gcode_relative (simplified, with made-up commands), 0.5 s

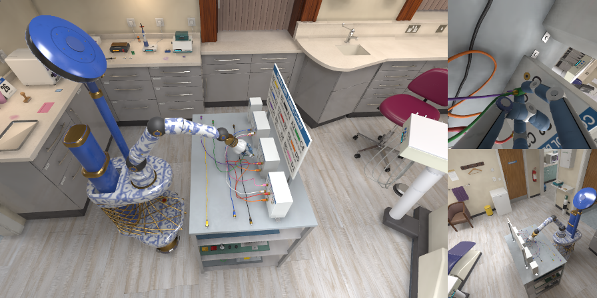R 729 14 977, 71 -1 -71, 71 1 71, 18, tips 0 29 103, 11 0 146, -11 0 145. Base. Camera 496 -793 1968, 6 65 -75, 100 -7 2

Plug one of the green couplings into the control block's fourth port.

G91 G1 X10.7 Y8.8 Z-29.9 A-0.2 B-3.5 C1.5 S2.7
